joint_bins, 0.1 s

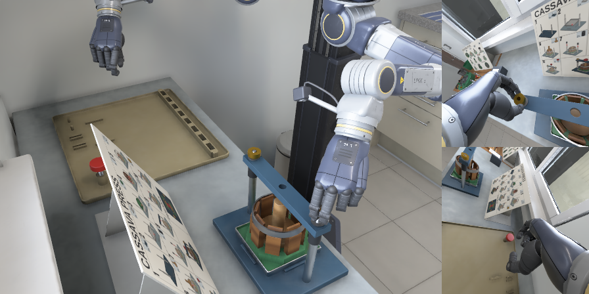R joints 37 94 -78 75 103 -67 -21, 574 -100 274, 0 0 -100, 52 85 0, 20, tips 16 23 106, 17 71 108, 6 43 74, -10 41 66, -21 39 60. L joints 94 80 -75 97 61 -72 34, 442 531 225, 4 0 -100, -84 -54 -3, 19, tips 16 -28 124, 23 -64 125, 6 -59 125, -10 -43 56, -22 -42 51. Torso joints 604. Base. Camera 860 855 725, -43 -68 -59, -84 54 -1

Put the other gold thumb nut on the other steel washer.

128 128 128 128 128 128 128 53 128 128 128 128 128 128 128 128 128 128 128 128 128 128 128 128 127 127 128 127 129 128 11 128 128 128 128 128 128 128 128 128 128 128 128 128 128 128 128 128 128 128
